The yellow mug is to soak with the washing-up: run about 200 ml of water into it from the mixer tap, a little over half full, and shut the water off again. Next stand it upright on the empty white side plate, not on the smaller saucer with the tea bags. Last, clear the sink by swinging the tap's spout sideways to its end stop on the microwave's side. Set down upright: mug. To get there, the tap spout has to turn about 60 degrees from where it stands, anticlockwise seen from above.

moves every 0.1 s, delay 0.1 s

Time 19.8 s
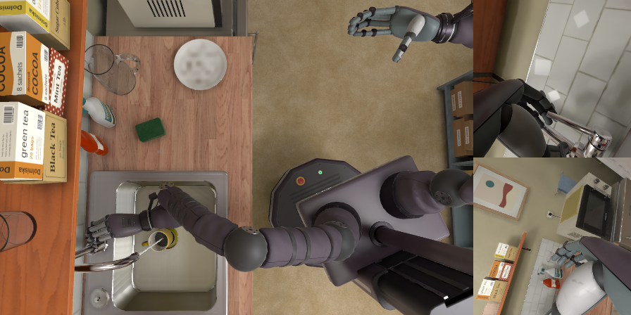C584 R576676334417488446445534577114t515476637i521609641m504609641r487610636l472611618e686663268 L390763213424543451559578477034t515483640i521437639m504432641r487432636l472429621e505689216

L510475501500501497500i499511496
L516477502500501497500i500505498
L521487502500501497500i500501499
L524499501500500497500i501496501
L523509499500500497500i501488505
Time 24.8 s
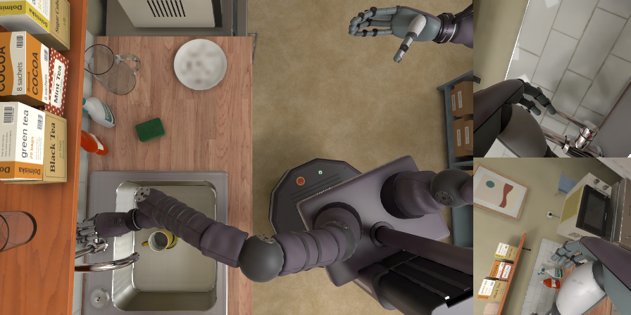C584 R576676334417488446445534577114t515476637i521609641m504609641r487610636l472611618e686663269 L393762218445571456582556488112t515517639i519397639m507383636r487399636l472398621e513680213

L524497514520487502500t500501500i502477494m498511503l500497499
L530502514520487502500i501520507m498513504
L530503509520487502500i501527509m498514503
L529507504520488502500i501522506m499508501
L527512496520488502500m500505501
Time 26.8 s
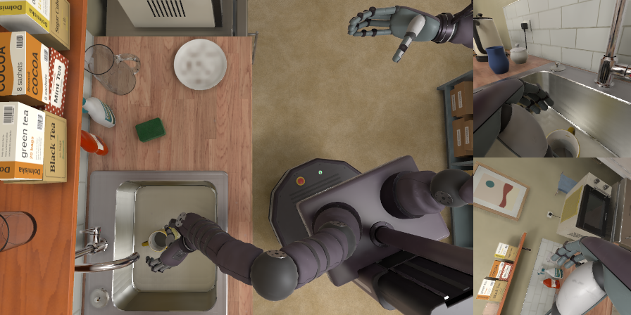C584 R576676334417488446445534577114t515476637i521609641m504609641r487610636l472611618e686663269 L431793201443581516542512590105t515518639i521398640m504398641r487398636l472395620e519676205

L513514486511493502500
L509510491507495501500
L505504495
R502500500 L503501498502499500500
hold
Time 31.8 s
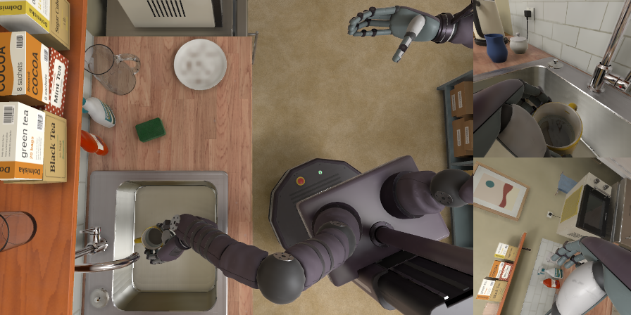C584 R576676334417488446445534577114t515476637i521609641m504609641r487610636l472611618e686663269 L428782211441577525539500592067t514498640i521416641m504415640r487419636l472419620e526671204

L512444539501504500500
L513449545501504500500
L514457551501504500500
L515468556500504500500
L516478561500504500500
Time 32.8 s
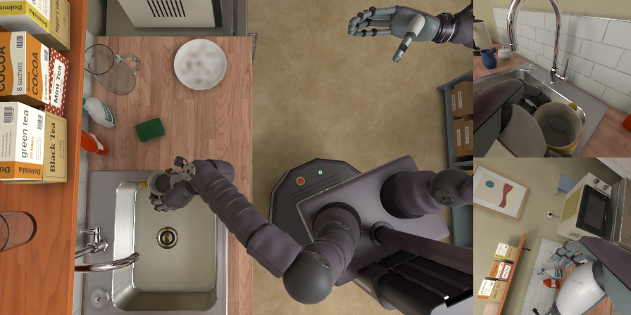C584 R576676334417488446445534577114t515476637i521609641m504609641r487610636l472611618e686663269 L440759260445577531549500587067t514498640i521416641m504415640r487419636l472419620e532667209

L517497565
L517497565501504500500e476515526
L517498565500503500500
L517498565500504500500
L517497565
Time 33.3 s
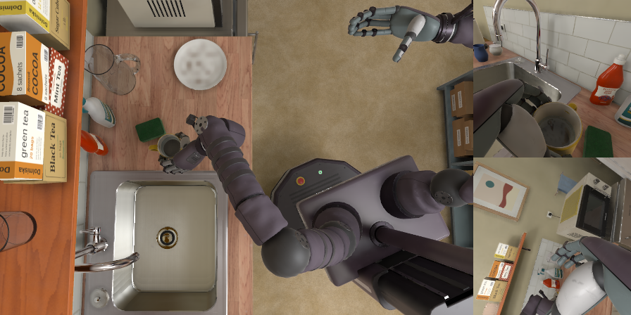C584 R576676334417488446445534577114t515476637i521609641m504609641r487610636l472611618e686663268 L447759289446577534553500585067t514498640i521416641m504415640r487419636l472419620e522673220

L517497565501504500500
L517497565501504500500
L517498565
L518497565500503501500
L518498565500504501500
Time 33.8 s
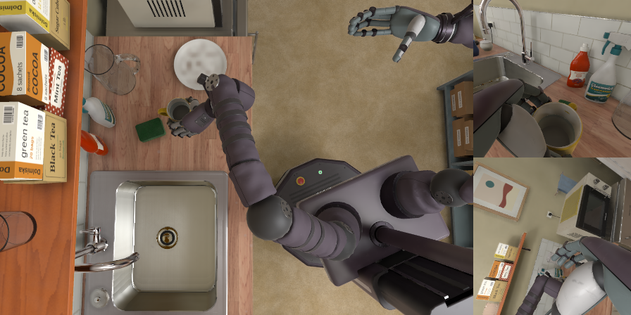C584 R576676334417488446445534577114t515476637i521609641m504609641r487610636l472611618e686663268 L453759316448577536557500582067t514498640i521416641m504415640r487419636l472419620e517681234

L517497565500504501500
L517497565501504500500
L517499565501503500500
L516504561501503500500
L515510556501503501500
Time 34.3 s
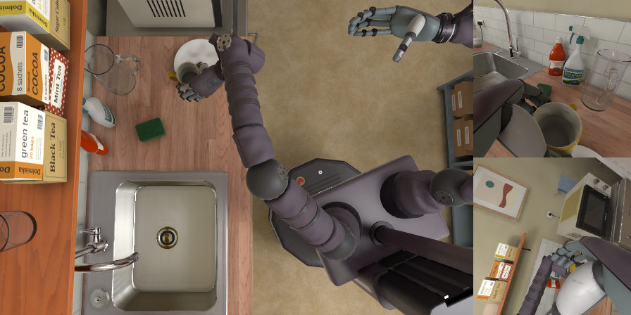C584 R576676334417488446445534577114t515476637i521609641m504609641r487610636l472611618e686663268 L461759348450577539561500579067t514498640i521416641m504415640r487419636l472419620e518695260

L512515546501503501500
L510517535501503501500
L506514522
L504510513
L502504506500501500500
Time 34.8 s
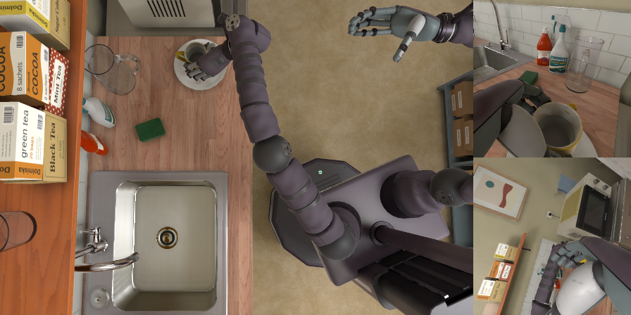C584 R576676334417488446445534577114t515476637i521609641m504609641r487610636l472611618e686663268 L464766363451577541564500577067t514498640i521416641m504415640r487419636l472419620e521706273

L502501502
hold
hold
hold
hold
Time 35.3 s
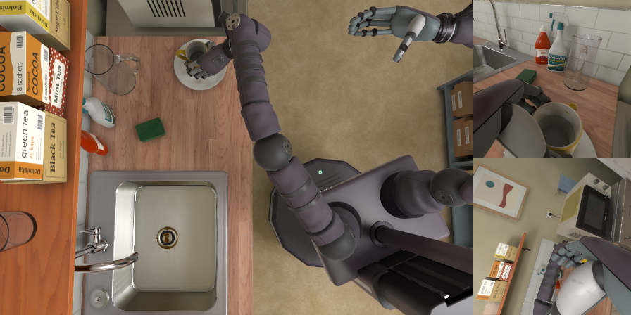C584 R576676334417488446445534577114t515476637i521609641m504609641r487610636l472611618e686663268 L464767364451577541564500577067t514498640i521416641m504415640r487419636l472419620e522707273

hold
L500498498
hold
hold
L500502498
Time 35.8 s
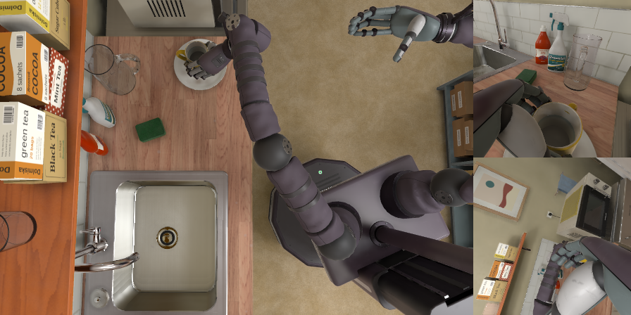C584 R576676334417488446445534577114t515476637i521609641m504609641r487610636l472611618e686663268 L464767364451577541564500577067t514498640i521416641m504415640r487419636l472419620e521707273

L501506498
L501514499
L501518499
L501519499
L501514498
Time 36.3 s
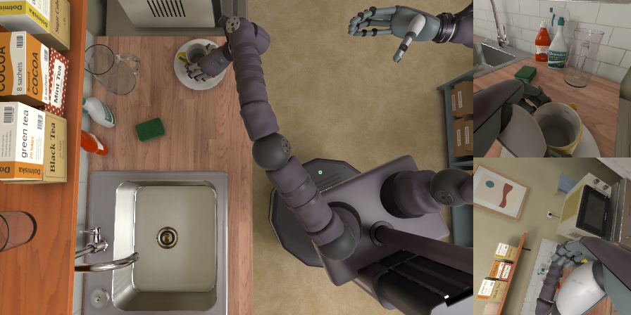C584 R576676334417488446445534577114t515476637i521609641m504609641r487610636l472611618e686663268 L464772364451577541564500577067t514498640i521416641m504415640r487419636l472419620e521708274

L501507498
hold
hold
hold
L500502500t500469496i499519497m501511498r501504500
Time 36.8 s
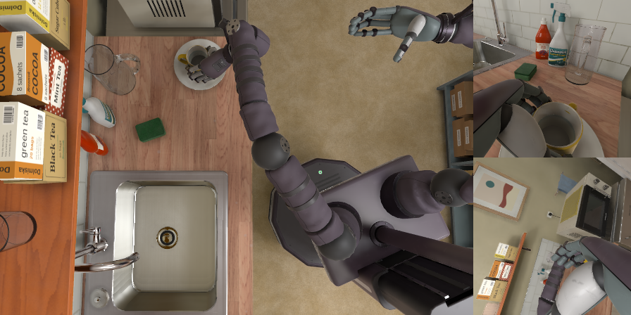C584 R576676334417488446445534577114t515476637i521609641m504609641r487610636l472611618e686663268 L464775363451577541564500577067t515498640i521416641m504415640r487420635l472419620e521710274

Lt500490500i500507500m500504500r500501500
Lt500501500i500499500m500499500r500499500l500499500
Lt499503500i500497500m500497500r500497500l500496500
Lt499504500i500495500m500495500r500495500l500494500
Lt499513499i500488500m500488500r500487500l500487500
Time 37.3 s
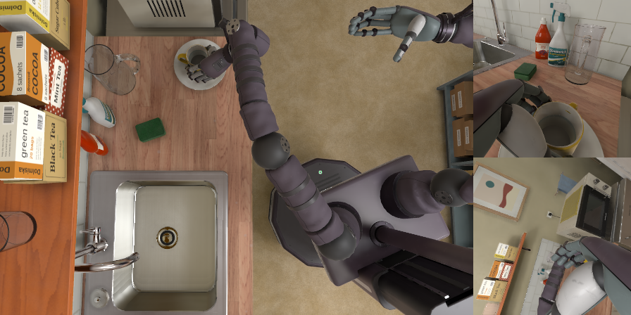C584 R576676334417488446445534577114t515476637i521609641m504609641r487610636l472611618e686663268 L464775364451577541564500577075t515502640i521413641m504412641r487417636l472416620e521710275

Lt500510499i500492500m500493500l500490500
Lt500505500i500497500m500497500
L501498499t500506500i500495500m500495500r500491500l500489500
L503494497i500494500m500494500r500492500l500492501
L505487495t500505500
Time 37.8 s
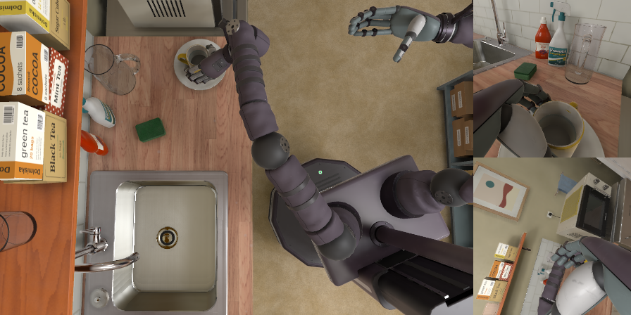C584 R576676334417488446445534577114t515476637i521609641m504609641r487610636l472611618e686663268 L464775363451577541564500577100t515516640i521401641m504401641r487400636l472398621e521710274

L510474491l500498500
L514462487
L518452481
L519447473t500495500i500505500m500506500r500506500l500506500
L513453460500497500500t500489500i500511500m500512500r500513500l500512500
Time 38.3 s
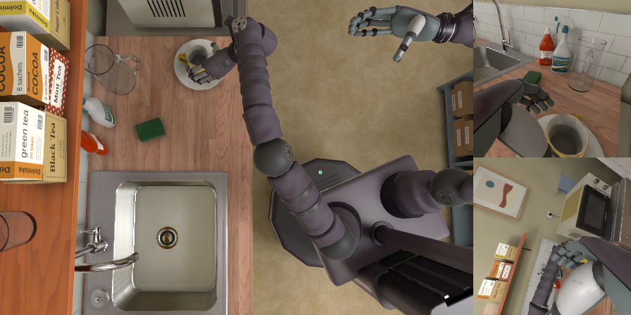C584 R576676334417488446445534577114t515476637i521609641m504609641r487610636l472611618e686663268 L470759357451577541564500577101t515516640i521400641m504400641r487399636l472397621e522698267

L506465448500495500500t500489500i500511500m500512500r500513500l500511500
L497479438500494500500t500490500i500511500m500512500r500512500l500510499
L492487434500493500500t500490500i500511500m500512500r500512500l500511500
L490491432500493500500t500490500i500512500m500512500r500512500l500511500
L489493431500493500500t500489500i500512500m500512500r500512500l500512500
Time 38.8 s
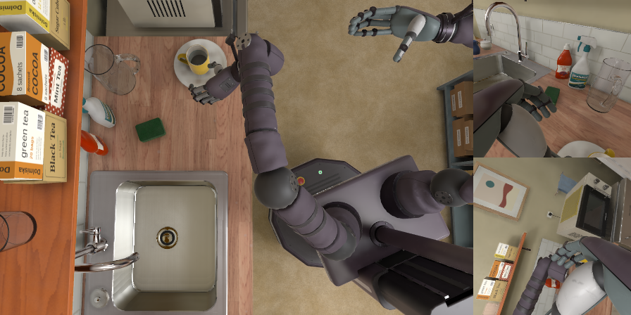C584 R576676334417488446445534577114t515476637i521609641m504609641r487610636l472611618e686663268 L470749332448576538558499582064t515499640i521419641m504421641r487421636l472417621e521682246

L489493431499493500500t500491500i500511500m500505500r500505500l500510500
L490493431499493500500t500493500i500506500m500505500r500505500l500505500
L490492432499493500500t500494500i500504500m500504500r500503500l500503500
L490492432500493500500t500502499i499503499m500502499r500503500
L490492432500493500500t501489498i499510497m500506498
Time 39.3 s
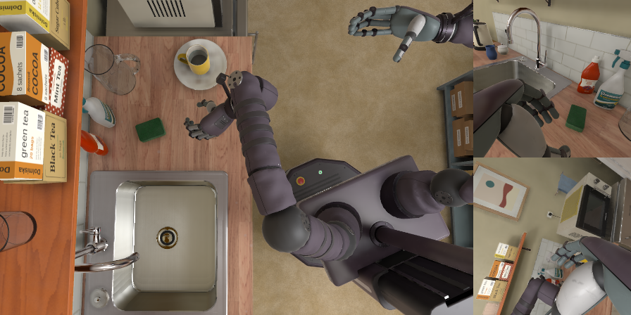C584 R576676334417488446445534577114t515476637i521609641m504609641r487610636l472611618e686663268 L465746305444576533550500586043t515488640i521430641m504429641r487429636l472426621e525673229

L490493432500492500500t500499500i500500499m500501500
L490493432500493500500i500497501
L490493432500493500500t499499500i500497501m500499501
L490492432499493501500t500501500i500498501m500499500
L490492432499493501500
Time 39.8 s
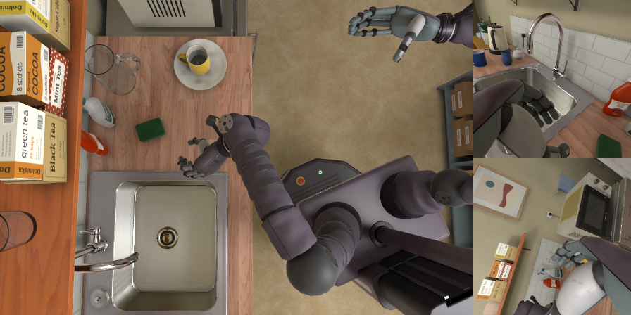C584 R576676334417488446445534577114t515476637i521609641m504609641r487610636l472611618e686663269 L460743272440576526540500592038t515484639i521432640m504431640r487430636l472427621e539664208

L490492432500493500500
L490492432500493500500
L491492432500493500500e536494478
L491492432500493500500
L490492432500493500500
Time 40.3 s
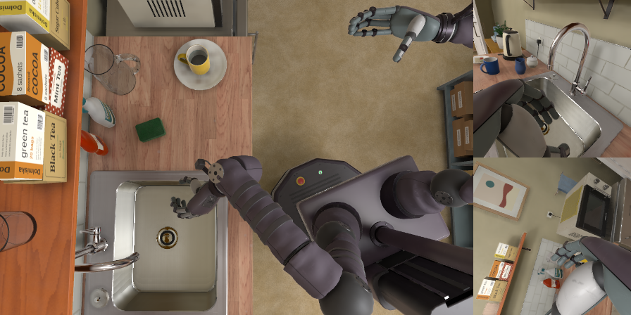C584 R576676334417488446445534577114t515476637i521609641m504609641r487610636l472611618e686663269 L456741245438575521531500595040t515486640i521430641m504430640r487430636l472427621e551661198

L490492432500493500500
L490492432500493501500
L490492432500492501500
L487493435500492501500
L482493439500493500500
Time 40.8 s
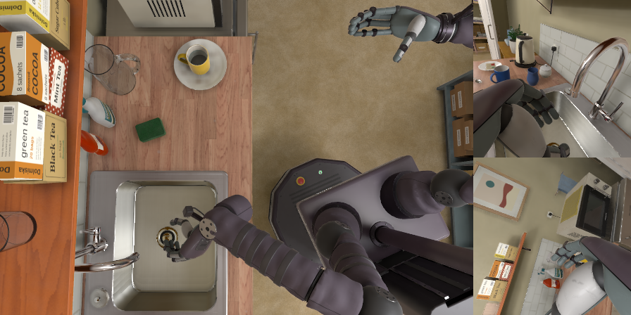C584 R576676334417488446445534577114t515476637i521609641m504609641r487610636l472611618e686663269 L451737215435575514521500598040t515486640i521430641m504430640r487430636l472427621e564660192

L473495453500495500500
L465495469
L459498486
L458498497499499501500
L465499502
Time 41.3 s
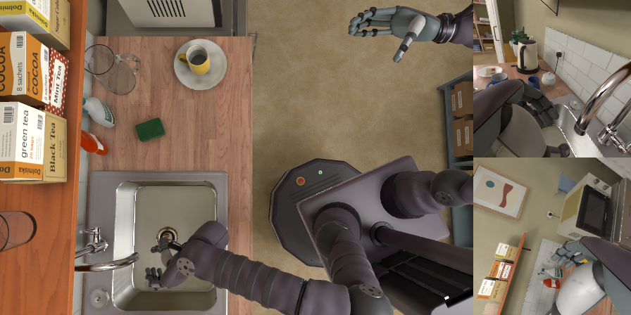C584 R576676334417488446445534577114t515476637i521609641m504609641r487610636l472611618e686663269 L436736199435575511516500599040t515486640i521430641m504430640r487430636l472427621e556661193

L476499503
L488499502
hold
L500499500
hold
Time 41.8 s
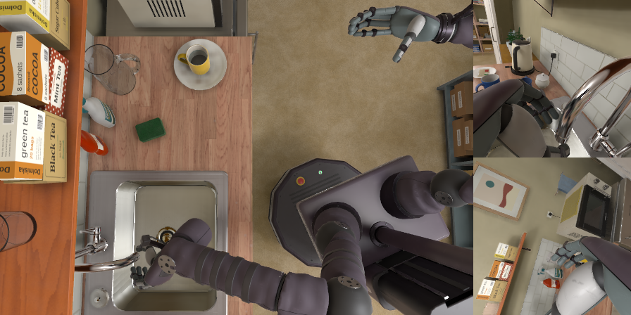C584 R576676334417488446445534577114t515476637i521609641m504609641r487610636l472611618e686663269 L429736200434575510515500599040t515486640i521430641m504430640r487430636l472427621e550662196

hold
hold
hold
hold
L502499500
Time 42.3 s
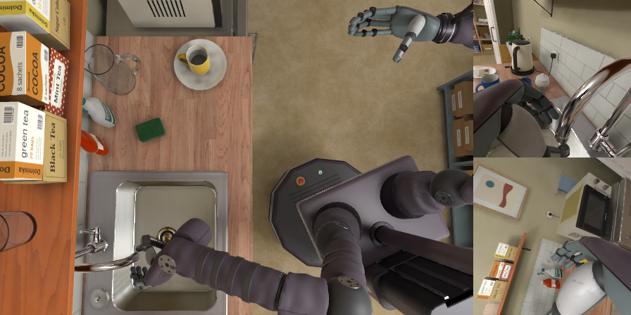C584 R576676334417488446445534577114t515476637i521609641m504609641r487610636l472611618e686663269 L429736200434575510515500599040t515486640i521430641m504430640r487430636l472427621e550662196

hold
hold
hold
L501499504
L501499510
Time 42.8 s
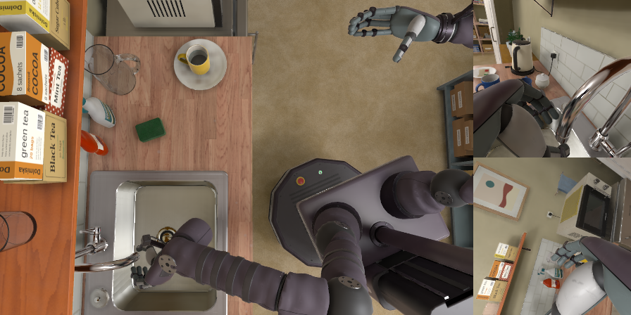C584 R576676334417488446445534577114t515476637i521609641m504609641r487610636l472611618e686663269 L429736200434575510515500599040t515486640i521430641m504430640r487430636l472427621e551662196

L500499519
L500500528500499500500
L498500537i500501500
L495500545
L491499548501499500500i500503499
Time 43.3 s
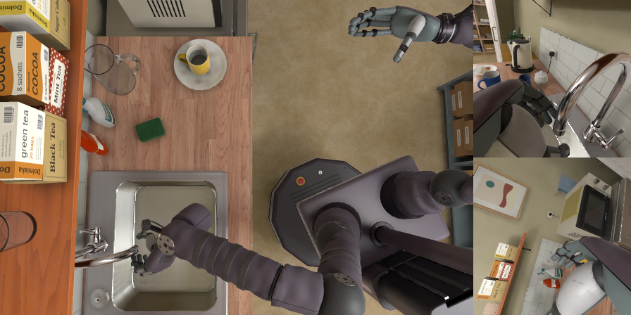C584 R576676334417488446445534577114t515476637i521609641m504609641r487610636l472611618e686663269 L429736212434575509514500599041t515486640i521429641m504430640r487430636l472427621e546663198

L487500549
L482500549i500503499
L479500546500499500500
L476499543i501503500
L474499538
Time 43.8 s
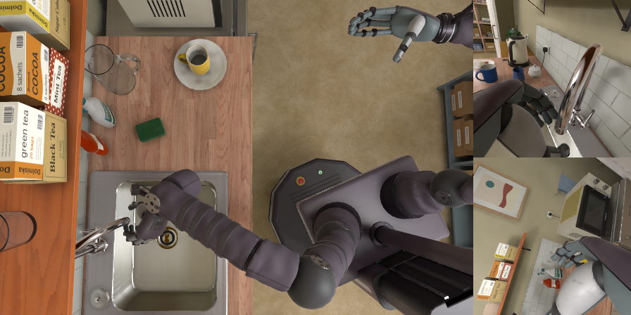C584 R576676334417488446445534577114t515476637i521609641m504609641r487610636l472611618e686663269 L421736233434575508512500599041t515486640i521430640m504430640r487430636l472427621e532667207

L476499531
L479499523i500504499
L483499517
L485499514500500501500i499504499
L487499512
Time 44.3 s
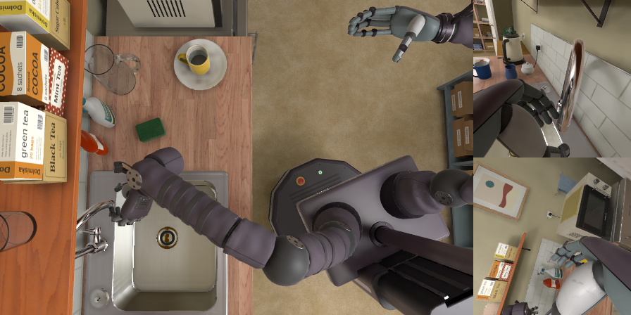C584 R576676334417488446445534577114t515476637i521609641m504609641r487610636l472611618e686663269 L412736242434575508512500599041t515486640i522430641m504430640r487430636l472427621e524672214

L490499509
L494499505i500504500
hold
hold
L497500502501501500500i502506499
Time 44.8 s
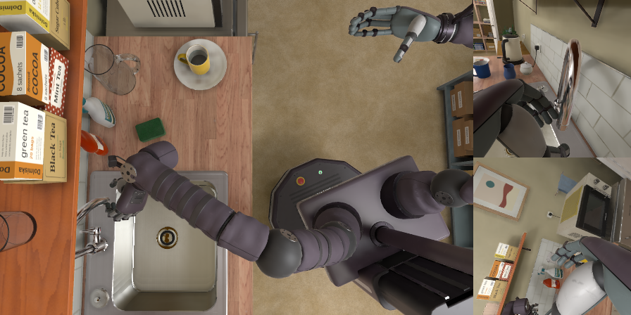C584 R576676334417488446445534577114t515476637i521609641m504609641r487610636l472611618e686663269 L409736245434575507510500599041t515486640i520429641m504430640r487430636l472427621e520675217

hold
Li502507499
Lt500506500i502500499m500494500r500494500l500494500
L502499501t500510500i502495500m500490500r500490500l500490500
L508498500i503494500
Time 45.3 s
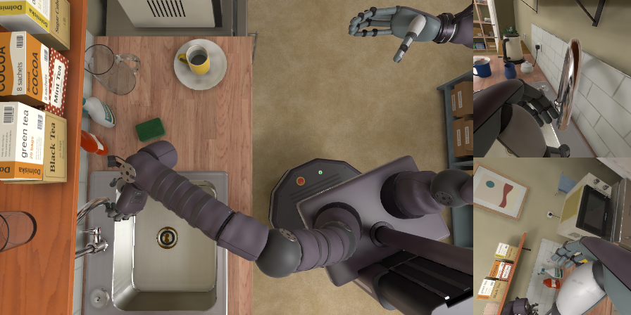C584 R576676334417488446445534577114t515476637i521609641m504609641r487610636l472611618e686663269 L409736246434575507510500599051t515491640i521426640m504425640r487424636l472422621e520675217

L522495497i502495500
L536493494t500501500
L550490492i499498500
L557489491i498499500
L556490492
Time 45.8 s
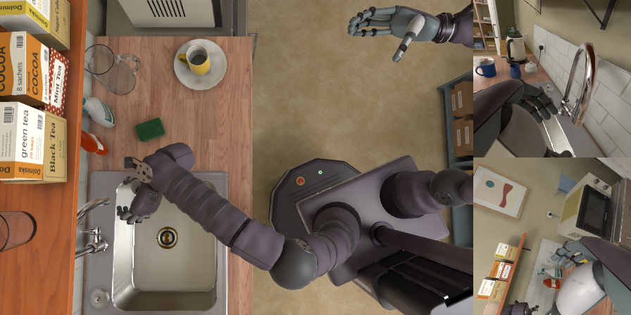C584 R576676334417488446445534577114t515476637i521609641m504609641r487610636l472611618e686663268 L424733244434574508511499599060t515495640i522421640m504421640r487420636l472417621e531668210

L550492493
L537494494
L525496496
L513497497
hold
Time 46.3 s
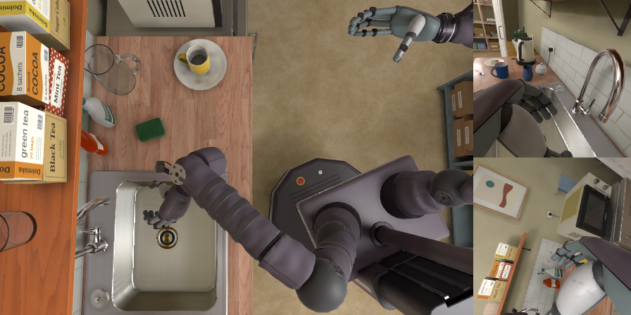C584 R576676334417488446445534577114t515476637i521609641m504609641r487610636l472611618e686663269 L439731242434574508511500599060t515495640i521420640m504421640r487420636l472417621e540664203

L502499499
hold
hold
hold
hold
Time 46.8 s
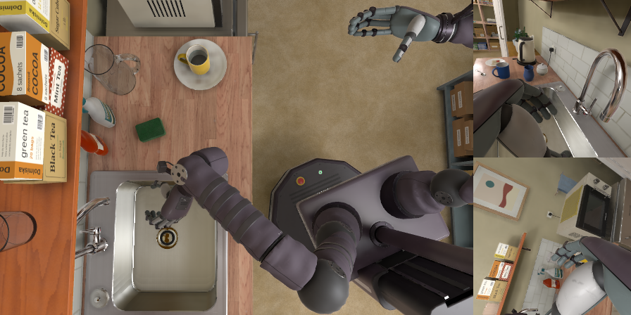C584 R576676334417488446445534577114t515476637i521609641m504609641r487610636l472611618e686663269 L439731242434575508511500599060t515495640i521420640m504421640r487420636l472417621e541664203

hold
hold
hold
hold
hold
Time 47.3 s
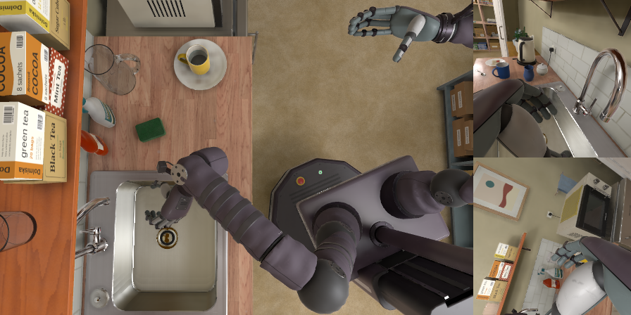C584 R576676334417488446445534577114t515476637i521609641m504609641r487610636l472611618e686663269 L439731242434575508511500599060t515495640i521420640m504421640r487420636l472417621e541664203

hold
hold
hold
hold
hold
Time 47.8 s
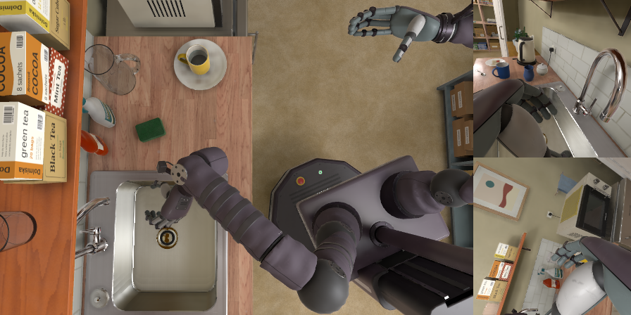C584 R576676334417488446445534577114t515476637i521609641m504609641r487610636l472611618e686663269 L439731242434575508511500599060t515495640i521420640m504421640r487420636l472417621e540664203

done
